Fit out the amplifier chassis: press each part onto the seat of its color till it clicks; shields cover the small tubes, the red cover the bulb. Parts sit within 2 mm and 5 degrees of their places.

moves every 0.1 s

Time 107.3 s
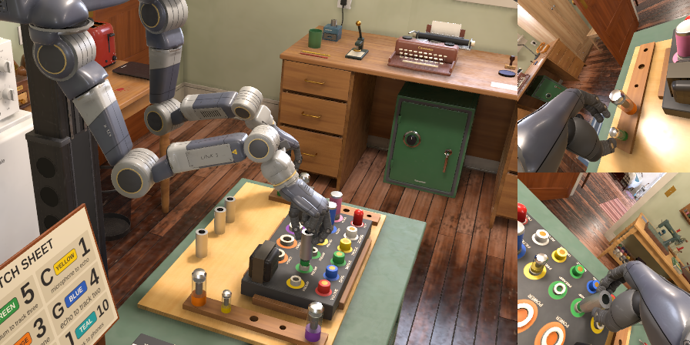C527 R537696552500600493597498476021t516528624i524565625m506564626r490543556l478542551e445674571 L528706651500600500408500460034t515477624i524429626m507429625r490460566l479461560e447683679

R503519500
R503517499
R502514499
R502509499
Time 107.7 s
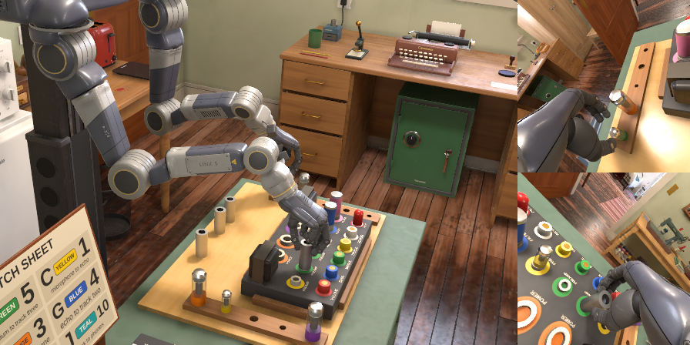C527 R537702553500600493597498476021t516528624i524565625m506564626r490543556l478542551e443675572 L528706651500600500408500460034t515477624i524429626m507429625r490460566l479461560e447683679

hold
hold
R503503499t500507498i500497499m500496498
Rt500499500i500499500m500499500
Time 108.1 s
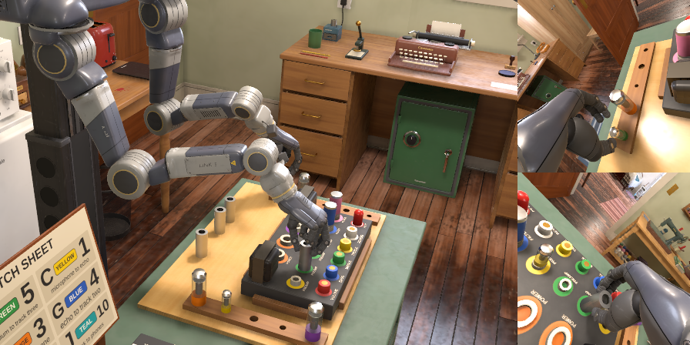C527 R537702553500600493597498476022t516527624i524565625m506564625r490543556l478542551e443675572 L528706651500600500408500460034t515477624i524429626m507429625r490460566l479461560e447683679

R503502499t500499500i500502500m500502500
R503500499t500498500i500503500m500503500
R503494499501500500500t500497500i500504500m500504500
R503487499503500500500t500497500i500504500m500504500
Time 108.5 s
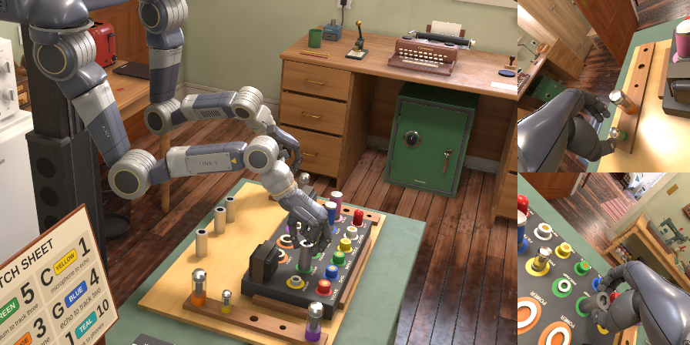C527 R537700553500600494597498476029t515524624i524568625m506568626r490543556l478542551e443674571 L528706651500600500408500460034t515477624i524429626m507429625r490460566l479461560e447683679

R503486499505500500500i500502500m500504500r500499502l500499501
R502489499505500500500t500506500i500497501m500495500r500497510l501497509
R502494499503500500500t500513500i500490501m500487500r500497510
R501500499i500489500
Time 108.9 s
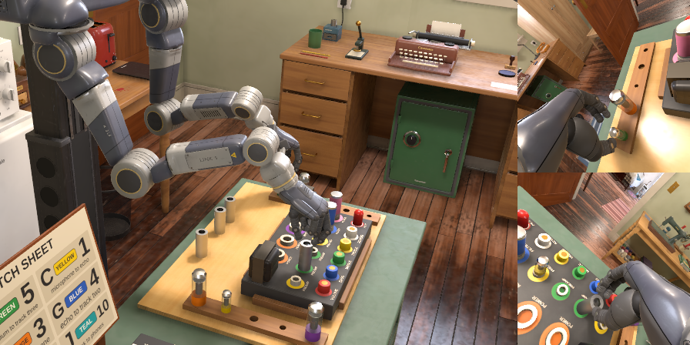C527 R537695553501600500597499476016t515531625i524564626m506561626r490540565l479539559e445673571 L528706651500600500408500460034t515477624i524429626m507429625r490460566l479461560e447683679

R502504499t500505499i499496499m500497499l500500501
Rt502520493i498489496m499491495r500500498l500501498
R503504499t500501499i500498499m500498499r500500501l500501500
R503505499t501515495i499492498m500491497r500500499l500500499
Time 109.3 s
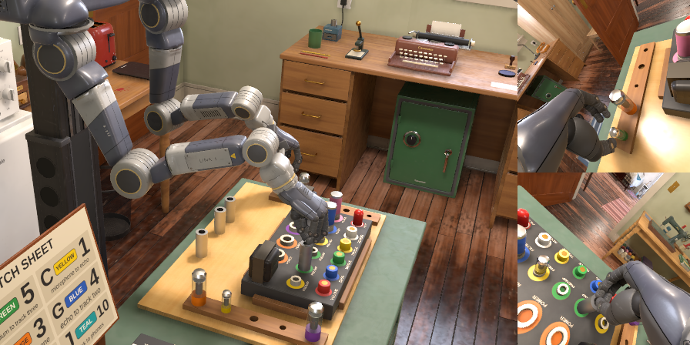C527 R537696553500600500597500476000t516542622i523556624m506554623r490540565l479540559e445673571 L528706651500600500408500460034t515477624i524429626m507429625r490460566l479461560e447683679

R502509499t503524487i498487495m499487494r500500497l500500498
R500513499t505532480i497483492m499483490r500500497
R499515499t499490504i501505502m502506503r500500502l500500502
R499519500t500487506i499504502m502510506r500500501l500500501
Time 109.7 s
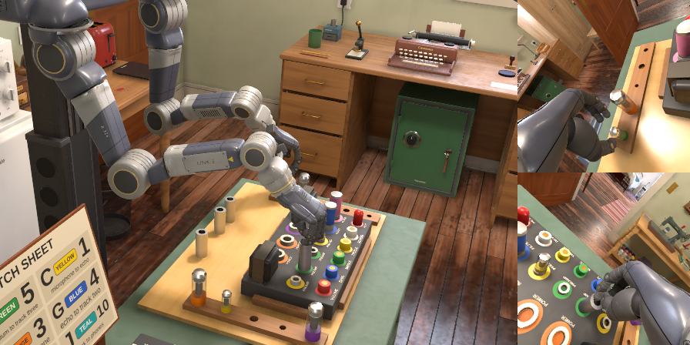C527 R537697553502600500597498476000t517556616i525550622m505544618r490540564l478539558e444674571 L527705651500600500408500460034t515477624i524429626m507429625r490460566l479461560e447683679

R499519500t498480508i500509505m500513507r500500502l500500502
R498523499t497480507i501507504m501513507r500500501
R498524497500500504500i502507504
Rt497480506i502509505
